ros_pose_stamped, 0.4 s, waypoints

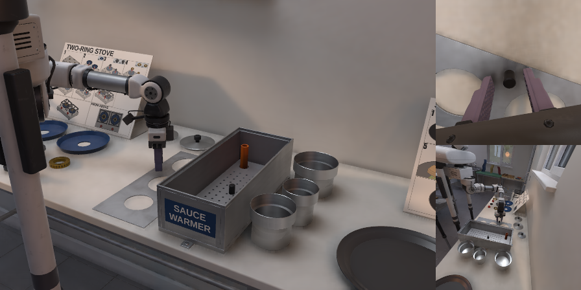R 601 -79 887, 0 0 -100, 83 56 0, 40. Base. Camera -304 -757 1445, 81 43 -41, 48 -88 2
pose: {position: {x: 0.6008, y: -0.0790, z: 0.8867}, orientation: {x: 0.472, y: 0.882, z: 0.000, w: 0.002}}
gripper: {position: 0.0404}
base: {forward: 0.0000, left: 0.0000, turn_left: 0.000}

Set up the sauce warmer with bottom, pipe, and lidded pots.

pose: {position: {x: 0.6007, y: -0.0788, z: 0.8770}, orientation: {x: 0.471, y: 0.882, z: 0.000, w: 0.001}}
gripper: {position: 0.0253}
base: {forward: -0.0001, left: 0.0000, turn_left: 0.000}
